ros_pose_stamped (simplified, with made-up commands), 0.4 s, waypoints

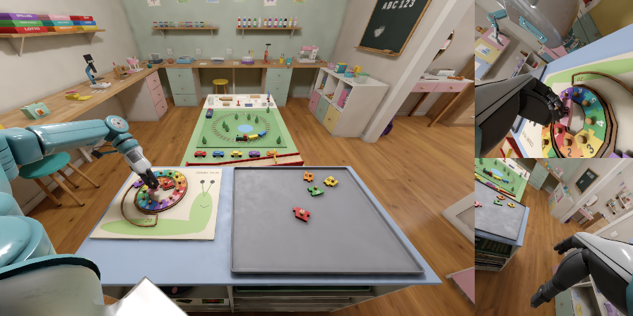R 311 -480 352, 0 0 -100, 100 0 0, 96, tips 15 -12 123, 21 106 124, 4 106 125. L 355 504 75, 8 -12 -99, 20 97 -10, 3, tips 15 -37 124, 24 -54 126, 6 -55 125. Base. Head 29 41. Camera 176 42 528, 66 37 -65, 49 -87 0
right_pose: {position: {x: 0.3111, y: -0.4805, z: 0.3518}, orientation: {x: -0.707, y: -0.708, z: -0.001, w: 0.000}}
right_gripper: {position: 0.0960}
right_thumb: {thumb_x: 0.0150, thumb_y: -0.0120, thumb_z: 0.1231}
right_index: {index_x: 0.0212, index_y: 0.1056, index_z: 0.1242}
right_middle: {middle_x: 0.0040, middle_y: 0.1063, middle_z: 0.1253}
left_pose: {position: {x: 0.3553, y: 0.5041, z: 0.0750}, orientation: {x: 0.099, y: 0.992, z: -0.057, w: 0.045}}
left_gripper: {position: 0.0031}
left_thumb: {thumb_x: 0.0151, thumb_y: -0.0367, thumb_z: 0.1243}
left_index: {index_x: 0.0245, index_y: -0.0542, index_z: 0.1256}
left_middle: {middle_x: 0.0062, middle_y: -0.0554, middle_z: 0.1255}
base: {forward: 0.0000, left: 0.0000, turn_left: 0.000}
head: {pan: 0.514, tilt: 0.710}

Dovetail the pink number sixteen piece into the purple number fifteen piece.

left_pose: {position: {x: 0.3179, y: 0.5935, z: 0.0669}, orientation: {x: 0.217, y: 0.973, z: -0.066, w: 0.040}}
left_gripper: {position: 0.0002}
left_thumb: {thumb_x: 0.0157, thumb_y: -0.0432, thumb_z: 0.1226}
left_index: {index_x: 0.0231, index_y: -0.0507, index_z: 0.1247}
left_middle: {middle_x: 0.0060, middle_y: -0.0534, middle_z: 0.1243}
base: {forward: 0.0001, left: -0.0002, turn_left: 0.000}
